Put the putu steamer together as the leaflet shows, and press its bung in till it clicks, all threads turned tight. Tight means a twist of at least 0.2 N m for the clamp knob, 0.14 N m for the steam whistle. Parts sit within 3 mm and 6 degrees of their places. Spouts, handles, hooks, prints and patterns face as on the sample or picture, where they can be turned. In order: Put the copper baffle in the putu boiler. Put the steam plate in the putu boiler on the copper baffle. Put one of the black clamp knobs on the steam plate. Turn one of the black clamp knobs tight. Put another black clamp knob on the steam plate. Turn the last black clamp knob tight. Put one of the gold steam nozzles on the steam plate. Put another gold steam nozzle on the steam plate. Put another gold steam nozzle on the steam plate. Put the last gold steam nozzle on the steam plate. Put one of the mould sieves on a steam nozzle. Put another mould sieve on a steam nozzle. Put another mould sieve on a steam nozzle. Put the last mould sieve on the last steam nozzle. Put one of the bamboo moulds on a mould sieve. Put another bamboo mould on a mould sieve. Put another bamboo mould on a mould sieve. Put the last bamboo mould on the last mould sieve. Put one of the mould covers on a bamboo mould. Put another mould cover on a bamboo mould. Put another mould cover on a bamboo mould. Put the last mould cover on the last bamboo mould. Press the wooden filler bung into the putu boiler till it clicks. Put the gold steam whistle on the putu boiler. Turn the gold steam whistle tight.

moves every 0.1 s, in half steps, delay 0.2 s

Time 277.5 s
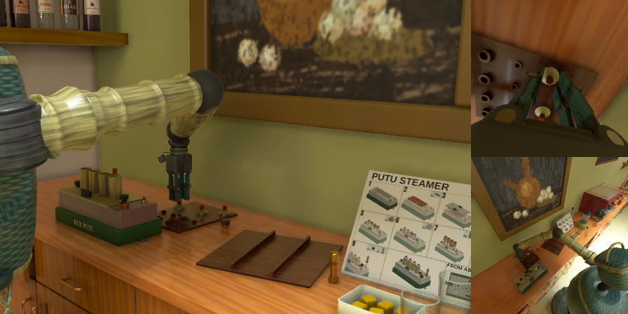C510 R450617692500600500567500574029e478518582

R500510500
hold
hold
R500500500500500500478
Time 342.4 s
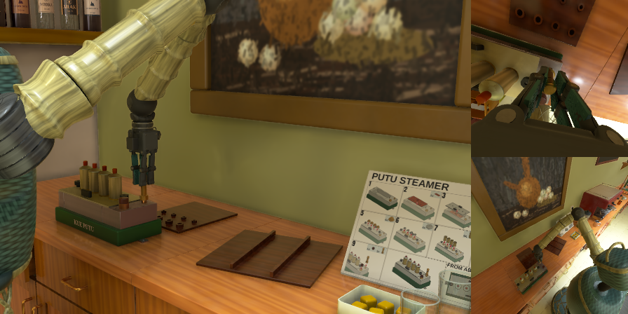C510 R431586628500600500574500433017e483459545

hold
hold
R500500500500500500500
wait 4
R499500502500480500512
R501500502500456500500
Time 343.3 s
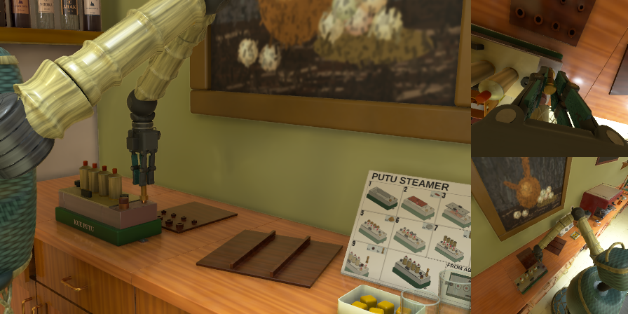C510 R431586628500600500574500433017e483459545

R501500502500428500500e533536495
R499502502500406500500
R500502500502396501500e538548492
R498500499502396501500e538548490
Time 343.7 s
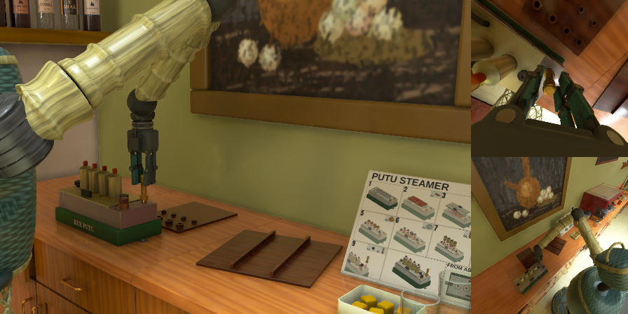C510 R431586628500600499595500468029e487463544

R498498499500396500500
R500500500500396500500e528542495
R500502500499394502500
R500500500499394502500e524540494
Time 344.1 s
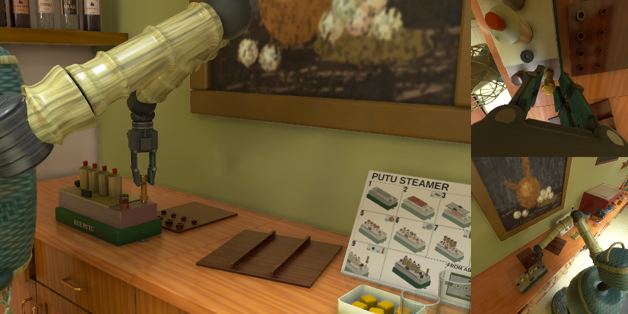C510 R431586628500600500589500545029e494472543

R500500500502396501500e520536495
R498500499502396501500e520536495
R499498502502396501500e518536497
R500500500500396500500
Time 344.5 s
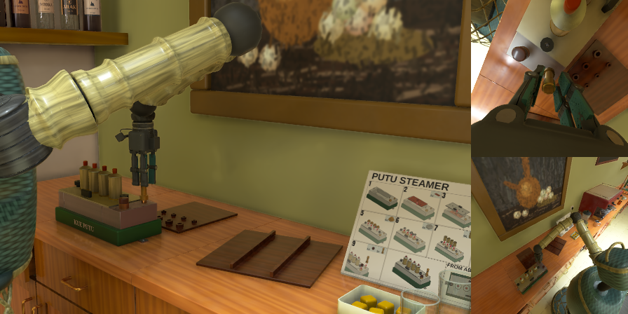C510 R431586628500600500530500595029e500481542

R500502500500394500500e515534498
R498500499500396500500
R500500500500396500500e513530497
R500500500501396502500
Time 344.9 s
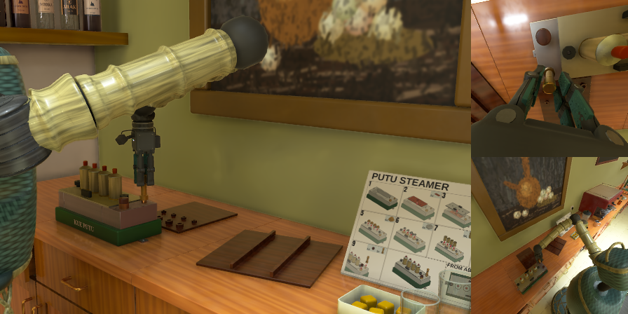C510 R431586628500600500453500588029e503489541

R500500500501396502500e511528497
R500500500500396500500e511528499
R498500501500394500500
R498500501500398500500e506522502
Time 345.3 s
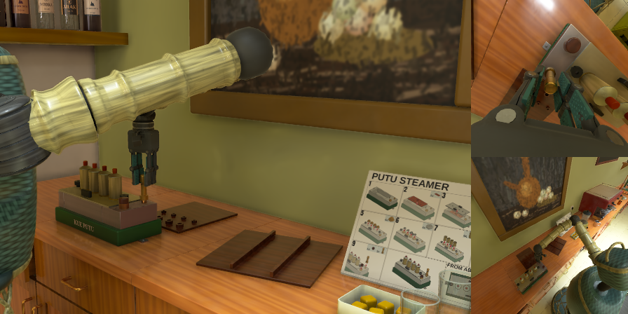C510 R431586628500600500404500529029e506495540

R498500499502418501500
R501500498502444501483
R500500500500490500500e502504499
R500500500498536499500e499500502
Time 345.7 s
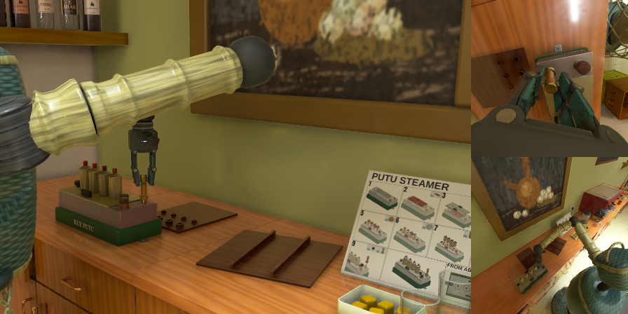C510 R431586628500600500407500463029e508499540

R501500502498574499500
R501500502500596500500e491478502
R501500502501606498494e491478502
R501500502501608498500
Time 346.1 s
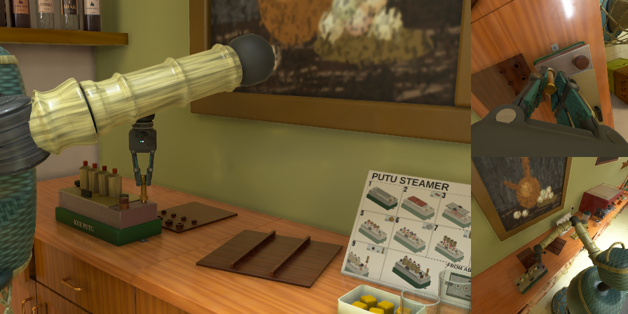C510 R431586628500600499400500494017e507498540

R501500502499606498500e489472503
R501500502499608498500
R501500502498608499500e489472503
R501500502499608498500e488474505
